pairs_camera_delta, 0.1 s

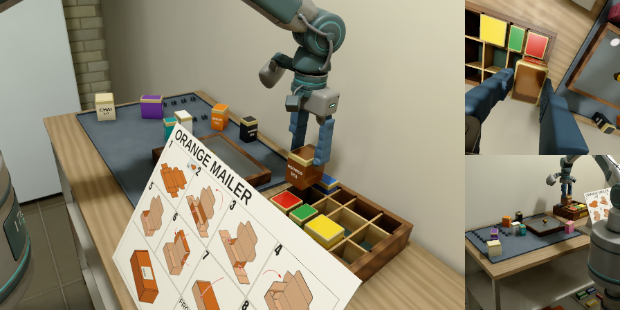R 143 -11 804, -5 86 52, -64 -42 64, 49. Base. Camera 565, 4 -86 -51

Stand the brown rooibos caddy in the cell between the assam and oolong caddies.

position x=+12 y=+11 z=+1 rotation rx=-0.2 ry=+0.2 rz=-0.4 grip=-10
